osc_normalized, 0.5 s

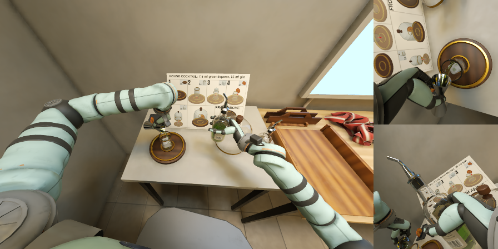R 445 -3 215, 5 99 -12, 100 -5 1, 34, tips 11 15 105, 16 71 107, 3 52 106. L 447 239 145, -29 63 -73, -77 30 56, 7, tips 13 -26 104, 13 -52 105, 6 -38 53. Base. Head 13 43. Camera 120 18 564, 65 16 -74, 22 -98 -2

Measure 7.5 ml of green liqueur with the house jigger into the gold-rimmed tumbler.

[0.002, -0.003, -0.001, 0.000, 0.000, 0.000, 0.53, 0.000, 0.000, 0.000, 0.000, 0.000, 0.000, 0.000, 0.000, 0.000, -0.009, -0.044, 0.025, 0.543, -0.134, -0.002, 1.00, 0.000, 0.000, 0.000, 0.000, 0.000, 0.000, 0.000, 0.000, 0.000, 0.000, 0.000, 0.000, 0.000, 0.000]
